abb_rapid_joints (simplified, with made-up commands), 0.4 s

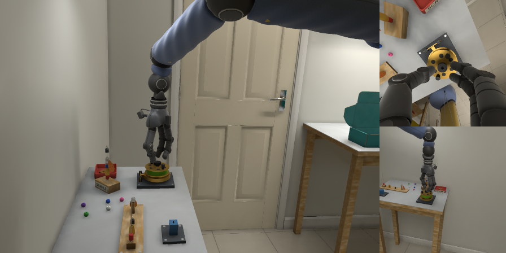R joints 97 7 112 88 68 8 -44, 665 -733 106, 0 1 -100, -77 -63 -1, 33, tips 0 -29 177, 15 26 178, -15 27 178. Torso joints 814. Base. Camera 1007 336 505, -39 -89 -25, -92 39 5
MoveAbsJ [97.3,6.7,111.9,88.2,67.7,7.5,-44.3], v10, fine, tool0;
g_MoveTo 32.8;
Set_thumb [0.0,-28.6,176.6];
Set_index [15.2,26.3,177.9];
Set_middle [-15.2,27.1,178.2];
Set_torso [813.9];
Set_base [0.0,0.0,0.0];

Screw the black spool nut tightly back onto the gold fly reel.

MoveAbsJ [95.8,6.9,112.8,87.5,67.0,6.4,-43.8], v60, fine, tool0;
g_MoveTo 33.4;
Set_thumb [0.0,-28.6,176.7];
Set_index [15.2,26.7,178.0];
Set_middle [-15.2,27.2,177.7];
